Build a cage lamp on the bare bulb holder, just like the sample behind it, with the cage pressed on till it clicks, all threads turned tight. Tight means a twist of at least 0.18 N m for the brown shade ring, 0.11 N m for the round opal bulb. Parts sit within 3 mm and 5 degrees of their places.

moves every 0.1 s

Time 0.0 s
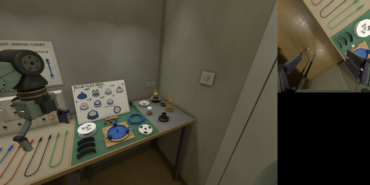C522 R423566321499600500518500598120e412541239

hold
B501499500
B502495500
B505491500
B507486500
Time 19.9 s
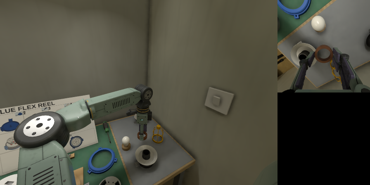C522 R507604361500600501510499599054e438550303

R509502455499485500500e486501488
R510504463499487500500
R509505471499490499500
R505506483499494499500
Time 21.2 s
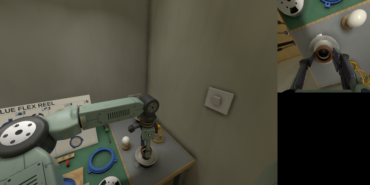C522 R511609343500600500488500599054e433550298

R500513500
R500512500
R500509500
R500506500500503500500
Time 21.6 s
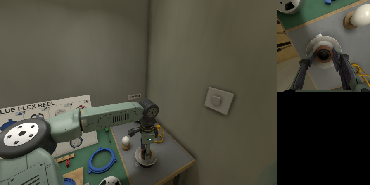C522 R511614343500600500488500599054e433552299

R500503500500515500500
R499503500500529500500e497514504
R499503500500542500500
R499503500500552500500
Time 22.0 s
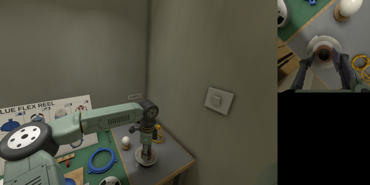C522 R511614343500600500518500598054e432556300

R500503501500557500500
R500503501500557500500
R500503501500559500500e499521506
R500503501500558500500
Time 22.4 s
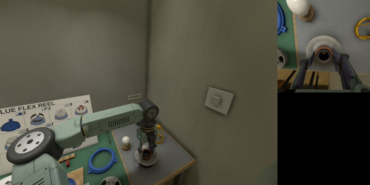C522 R511614343500600500591500541054e432563303

R500503501499557500500
R500503501499558500500
R500503501500558500500e498501499
R500502500500557499500
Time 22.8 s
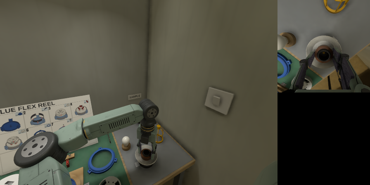C522 R512615343500600500591500458054e432567304

R500502500500558500500e499507501
R500502500500557500500e500497499
R500502500499558500500
R500502500500558500500
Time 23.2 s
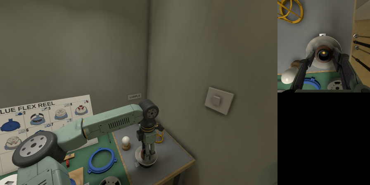C522 R511615343500600500526500404054e432568304

R500502500500558500500e500497499
R500502500499557500500
R500502500499557500500
R500502500499557500500e501497500
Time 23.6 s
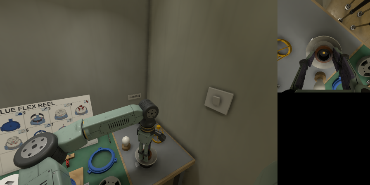C522 R512615343500600500443500418054e431569304

R500502500500557500500e500493498
R500502500500558500500
R500502500500559500500e502499501
R500502500500558500500e500495499
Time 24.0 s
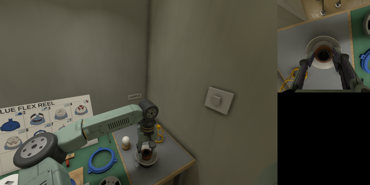C522 R512615343500600500401500490054e432568304

R500502500500558500500
R500502500500555500500
R500502500500548500500
R500502500500537500500
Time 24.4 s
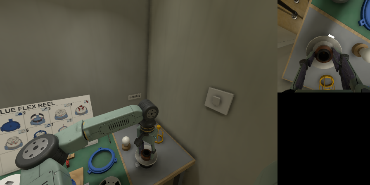C522 R512615343500600500423500564054e432571304

R500502500500521500500
R500502500500508500500
hold
hold
